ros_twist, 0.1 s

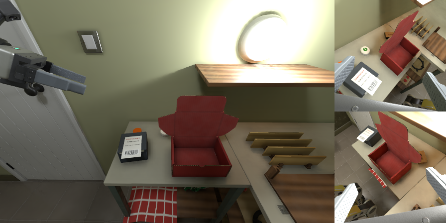R 321 -389 1192, 45 63 -64, 81 -59 -1, 110. L 429 194 1185, 33 -77 -55, -88 -47 13, 110. Base. Camera 128 -5 1296, 82 -5 -56, -6 -100 0

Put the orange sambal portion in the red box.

right_twist: {linear: {x: 0.000, y: 0.000, z: 0.000}, angular: {x: 0.00, y: 0.00, z: 0.00}}
right_gripper: {position: 0.110}
left_twist: {linear: {x: 0.000, y: 0.000, z: 0.000}, angular: {x: 0.00, y: 0.00, z: 0.00}}
left_gripper: {position: 0.110}
cmd_vel: {linear: {x: 0.096, y: -0.001}, angular: {z: -0.42}}
